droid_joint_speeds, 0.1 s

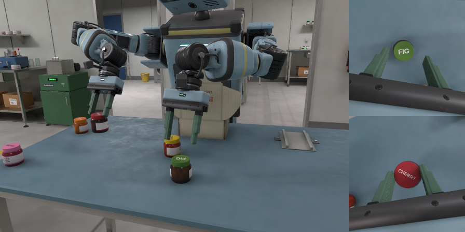R joints 128 46 -116 109 66 -64 77, 571 -246 136, 52 -6 -85, -11 -99 0, 47. L joints 99 9 -73 56 63 -80 35, 682 67 115, 35 -8 -94, -17 -98 2, 64. Torso joints 466. Base. Camera 1289 251 355, -91 -30 -28, -30 95 -3

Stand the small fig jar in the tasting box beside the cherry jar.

[0.00, 0.01, 0.00, 0.01, 0.00, 0.00, 0.00, 0.65, -0.16, -0.04, -0.02, -0.13, -0.09, 0.18, -0.06, 0.42, 0.000, 0.000, 0.000, 0.00]
